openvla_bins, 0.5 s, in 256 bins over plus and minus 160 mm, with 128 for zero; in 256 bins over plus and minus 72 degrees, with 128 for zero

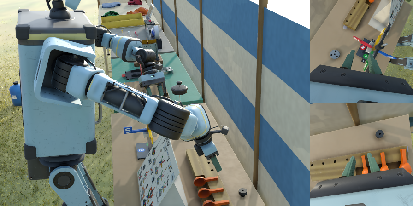R 232 234 1489, 43 80 41, 16 39 -91, 36. L 10 -13 1787, 25 96 -10, -92 21 -33, 40. Base. Camera 1644, -7 -91 -41

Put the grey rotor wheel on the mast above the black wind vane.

128 132 130 128 128 129 84 194 150 184 125 97 114 188 128 128 128
